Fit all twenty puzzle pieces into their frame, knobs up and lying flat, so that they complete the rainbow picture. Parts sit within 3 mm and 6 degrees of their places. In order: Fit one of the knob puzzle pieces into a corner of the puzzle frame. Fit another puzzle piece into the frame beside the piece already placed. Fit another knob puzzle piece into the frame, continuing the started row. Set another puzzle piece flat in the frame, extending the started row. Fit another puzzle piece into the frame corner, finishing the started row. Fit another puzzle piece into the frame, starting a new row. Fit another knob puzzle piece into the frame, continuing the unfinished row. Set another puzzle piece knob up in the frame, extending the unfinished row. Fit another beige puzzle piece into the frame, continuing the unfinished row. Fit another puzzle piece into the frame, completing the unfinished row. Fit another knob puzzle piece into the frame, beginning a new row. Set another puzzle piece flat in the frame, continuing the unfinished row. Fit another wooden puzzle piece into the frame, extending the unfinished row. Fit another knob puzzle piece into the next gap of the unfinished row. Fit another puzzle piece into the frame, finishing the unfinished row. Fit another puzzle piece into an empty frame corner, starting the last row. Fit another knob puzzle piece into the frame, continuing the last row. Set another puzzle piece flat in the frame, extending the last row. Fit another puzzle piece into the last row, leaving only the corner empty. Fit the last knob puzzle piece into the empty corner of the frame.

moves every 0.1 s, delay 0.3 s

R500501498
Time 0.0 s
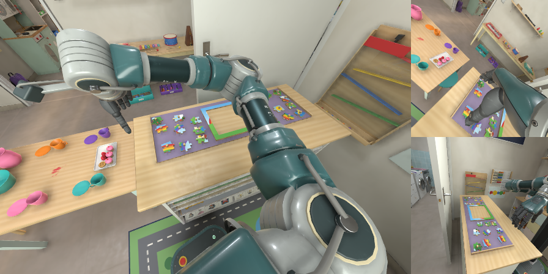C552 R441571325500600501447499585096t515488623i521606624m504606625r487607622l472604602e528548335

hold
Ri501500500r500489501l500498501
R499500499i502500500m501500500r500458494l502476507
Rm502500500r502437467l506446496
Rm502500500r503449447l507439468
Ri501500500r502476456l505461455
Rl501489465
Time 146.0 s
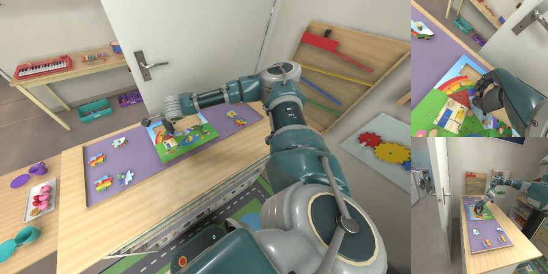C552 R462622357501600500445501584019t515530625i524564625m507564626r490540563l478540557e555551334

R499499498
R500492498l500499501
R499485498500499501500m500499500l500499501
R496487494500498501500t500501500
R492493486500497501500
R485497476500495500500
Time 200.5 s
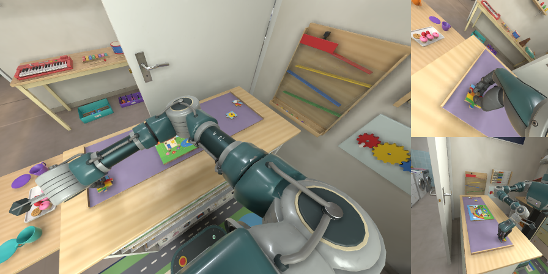C552 R406623294500600500440500580004t515536624i523555626m506555625r490540563l479540557e491568320

R525495532500502500500e532493519
R531498540500503500500e539494520
R534500544500503500500e543493519
R535501545500502500500
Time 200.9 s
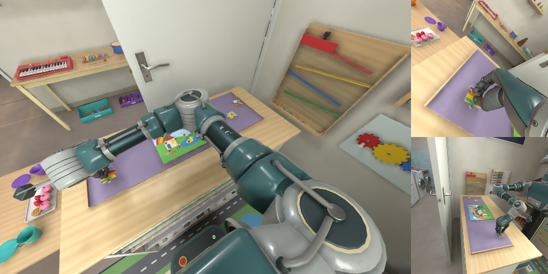C552 R412617302500600500441500581004t515536624i523555626m506555625r490541562l478541556e497565324

R534501545500502500500
R534501545500503500500
R534501544500503499500e543496507
R534500544500503499500e543493505
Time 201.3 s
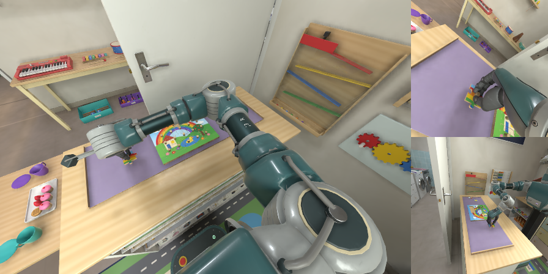C552 R427616321500600500444500583004t515536624i523555626m506555625r490541562l478541556e515562332

R534500545500503500500e540495502
R534500545e540495500
R533500545501502500500e538497498
R534500545501503500500e532496497
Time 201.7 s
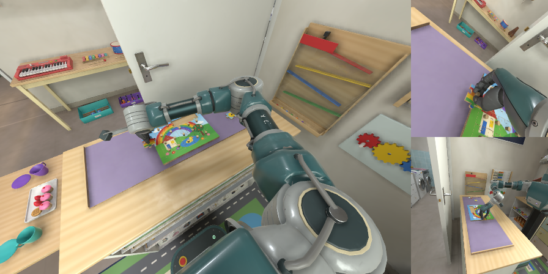C552 R444616344500600499448501586004t515536624i523555626m506555625r490541562l478541556e539561336

R533501544500503500500e530496496
R528500538500503501500e523498496
R522501529e515498497
R514504518501501500500
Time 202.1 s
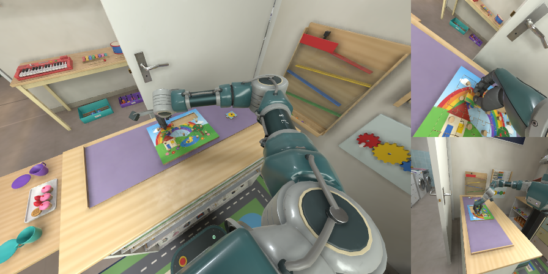C552 R458616364500600500451500587004t515536624i523555626m506555625r490541562l478541556e554559334

R508507509
R503509503
R500509500
R499506498
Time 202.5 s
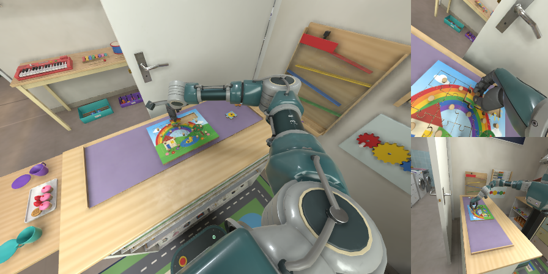C552 R465617373500600500453500588004t515536624i523555626m506555625r490541562l478541556e558559333

hold
hold
hold
hold
